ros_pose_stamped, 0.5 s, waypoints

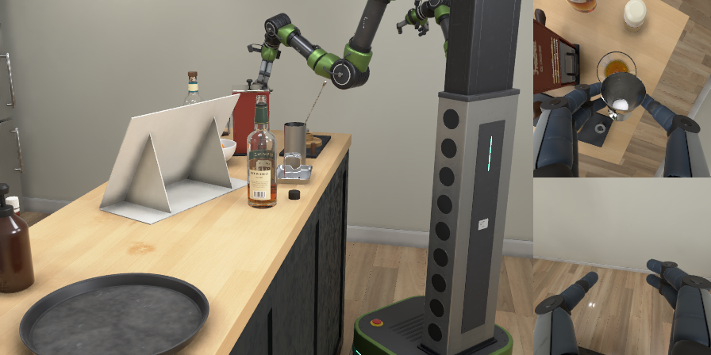R 569 -391 1289, 70 -47 -54, -56 -83 -1, 67, tips 0 -43 145, 12 42 146, -12 42 146. L 609 346 1132, 16 21 -96, 86 -51 3, 44, tips 0 31 146, 12 -32 146, -12 -28 146. Base. Camera -1418 1664 1491, 80 -53 -29, -55 -83 -1
right_pose: {position: {x: 0.5694, y: -0.3913, z: 1.2888}, orientation: {x: 0.838, y: -0.260, z: 0.460, w: 0.137}}
right_gripper: {position: 0.0670}
right_thumb: {thumb_x: 0.0000, thumb_y: -0.0425, thumb_z: 0.1452}
right_index: {index_x: 0.0115, index_y: 0.0416, index_z: 0.1464}
right_middle: {middle_x: -0.0115, middle_y: 0.0416, middle_z: 0.1464}
left_pose: {position: {x: 0.6086, y: 0.3458, z: 1.1322}, orientation: {x: -0.861, y: -0.490, z: -0.124, w: 0.054}}
left_gripper: {position: 0.0437}
left_thumb: {thumb_x: 0.0000, thumb_y: 0.0311, thumb_z: 0.1456}
left_index: {index_x: 0.0115, index_y: -0.0316, index_z: 0.1461}
left_middle: {middle_x: -0.0115, middle_y: -0.0279, middle_z: 0.1463}
base: {forward: 0.0000, left: 0.0000, turn_left: 0.000}

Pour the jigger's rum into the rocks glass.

right_pose: {position: {x: 0.5694, y: -0.3910, z: 1.2889}, orientation: {x: 0.838, y: -0.259, z: 0.460, w: 0.137}}
right_gripper: {position: 0.0677}
right_thumb: {thumb_x: 0.0000, thumb_y: -0.0428, thumb_z: 0.1452}
right_index: {index_x: 0.0115, index_y: 0.0424, index_z: 0.1464}
right_middle: {middle_x: -0.0115, middle_y: 0.0424, middle_z: 0.1464}
left_pose: {position: {x: 0.6500, y: 0.3724, z: 1.1919}, orientation: {x: -0.914, y: -0.320, z: -0.248, w: 0.019}}
left_gripper: {position: 0.0287}
left_thumb: {thumb_x: 0.0000, thumb_y: 0.0210, thumb_z: 0.1438}
left_index: {index_x: 0.0115, index_y: -0.0234, index_z: 0.1448}
left_middle: {middle_x: -0.0115, middle_y: -0.0196, middle_z: 0.1444}
base: {forward: -0.0002, left: 0.0001, turn_left: 0.000}
